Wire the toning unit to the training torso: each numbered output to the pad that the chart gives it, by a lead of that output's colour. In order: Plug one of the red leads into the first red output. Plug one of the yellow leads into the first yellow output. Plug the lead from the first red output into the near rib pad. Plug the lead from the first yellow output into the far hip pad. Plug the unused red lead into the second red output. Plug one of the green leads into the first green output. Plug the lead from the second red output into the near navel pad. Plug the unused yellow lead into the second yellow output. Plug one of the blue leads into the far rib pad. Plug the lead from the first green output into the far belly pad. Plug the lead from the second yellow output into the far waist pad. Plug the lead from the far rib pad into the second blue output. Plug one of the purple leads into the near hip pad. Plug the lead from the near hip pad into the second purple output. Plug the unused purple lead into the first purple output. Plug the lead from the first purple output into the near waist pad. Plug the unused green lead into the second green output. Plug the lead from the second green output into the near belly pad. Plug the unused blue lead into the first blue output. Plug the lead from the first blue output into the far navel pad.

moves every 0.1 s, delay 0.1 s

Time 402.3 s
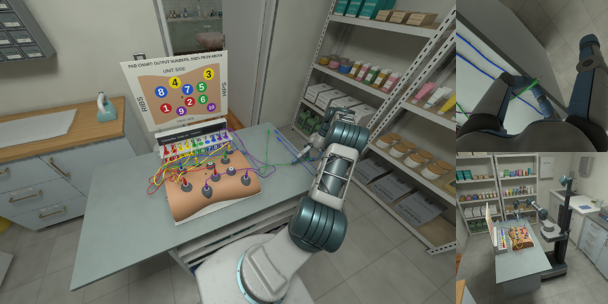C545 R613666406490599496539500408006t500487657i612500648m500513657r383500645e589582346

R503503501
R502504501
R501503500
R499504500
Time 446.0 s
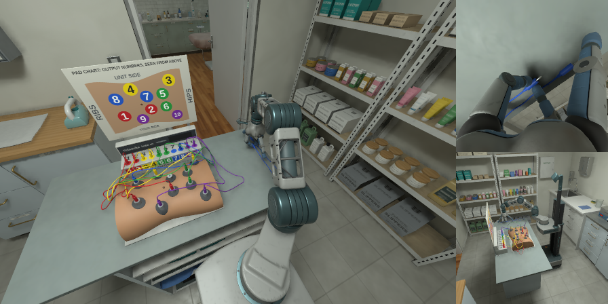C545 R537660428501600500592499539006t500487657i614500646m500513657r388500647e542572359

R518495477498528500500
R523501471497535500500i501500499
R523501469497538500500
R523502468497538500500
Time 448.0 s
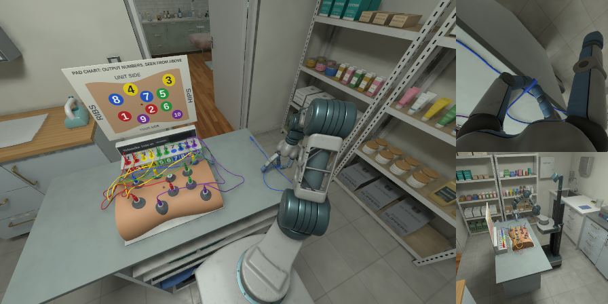C545 R570667392490599496538500408006t500487657i616500645m500512657r389500648e563559339

R499504500
R499505500
R499506500
R498506500
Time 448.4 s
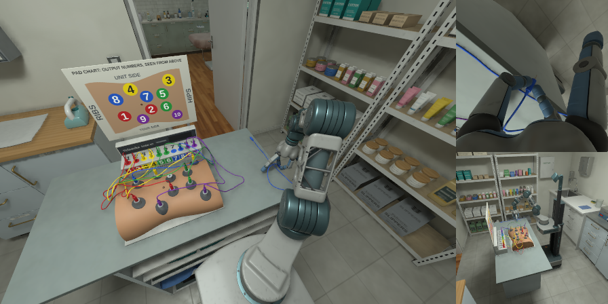C545 R570669393491599496538500408006t500487657i616500645m500513657r389500648e563560340

R497505499
R494503498
R492501497
R492500497
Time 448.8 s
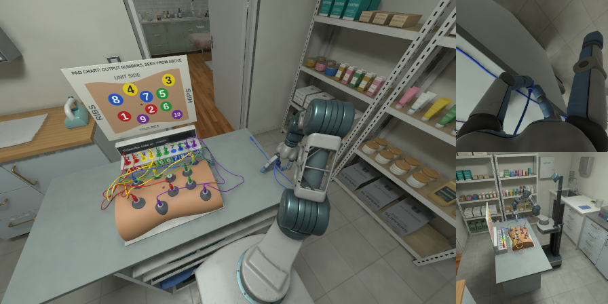C545 R569670392491600496538500407007t500487658i616500645m500513658r389500648e562560340

hold
R493500498
hold
R492500498
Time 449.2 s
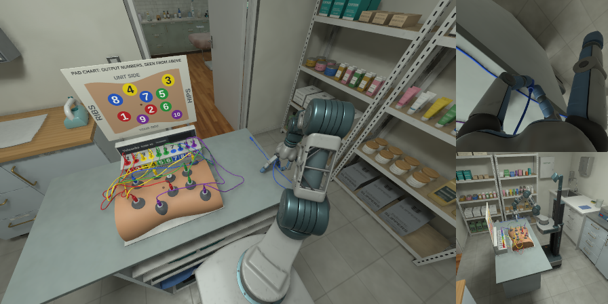C545 R569670392491600496538500407007t500487658i616500645m500513658r388500648e562560340

Rt500506497i501500499m500493497r499500500
Rt500512494m500484491r500500501
R494499498t500517490i499500501m500476485r504500503
R500495500t500517490i497500502m500475484r504500502
R505488502t500517489i496500503m500474483r502500501
R504473502500499500500i496500503m500473482r504500502
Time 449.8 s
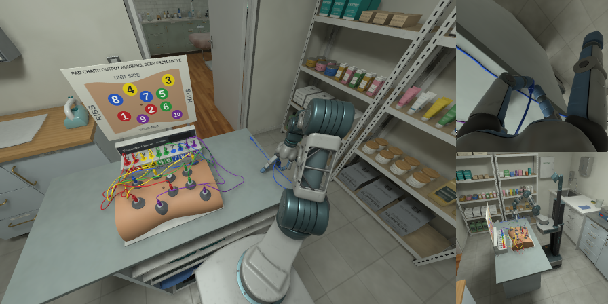C545 R570669392491599496539500408005t500488657i615500646m500513657r391500650e563559339

R498459498500498498500t500513493i493500505m500478487r507500504e495488478
R484448490501495496500t500510494m500481489r507500504
R473443483502492495500t500512493i497500502m500478487r507500504
R466442482502487495500t500515492m500476485r505500503
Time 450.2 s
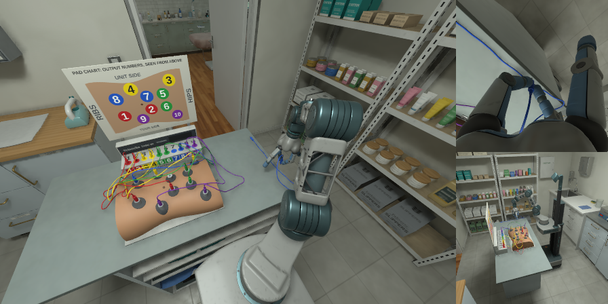C545 R566650390495600497543500410005t500488656i608500651m500513657r397500653e557552326

R465446483502481496500t500517490m500473482r504500502
R470459488501472497500t500518489i499500501m500471480
R475472494500464499500i498500501
R479480499499460500500i499500501r501500500
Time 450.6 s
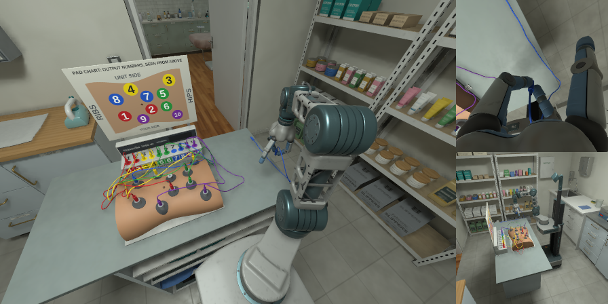C545 R553630384501600500570500429005t500489656i608500651m500513657r402500656e552549313

R481482500499460500500m500471480
R481482499499460500500
R481483499499460500500i501500499e502501499
R480486500500460500500
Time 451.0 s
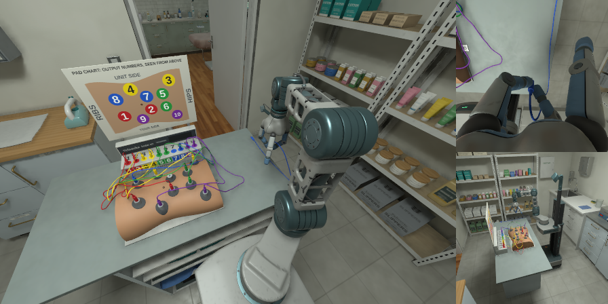C545 R545622383501600500598499481004t500489656i607500651m500513657r403500656e551549312

R478489501500461501500
R473492504500460501500
R471496505499460500500
R471499506500461500500
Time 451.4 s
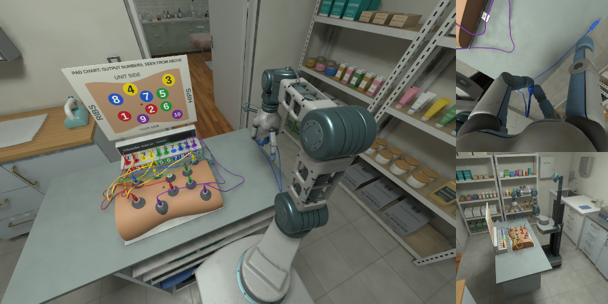C545 R534617384501600501592499540004t500489656i608500651m500513657r403500656e549549314

R470499506500461500500
R471499506500461500500
R469499507500461500500
R463499508500461500500
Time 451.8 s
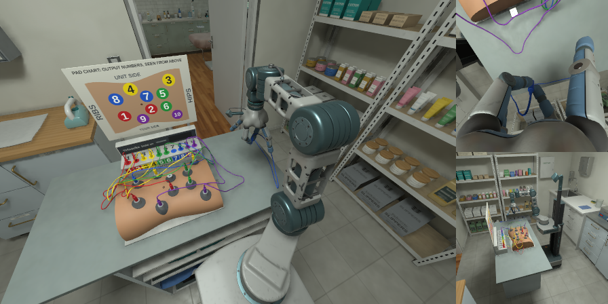C545 R522617387501600501554499584004t500489656i608500651m500512657r403500656e545550319

R454501509500462500500
R443503512500467501500
R436504515500472501500
R433505516500475500500
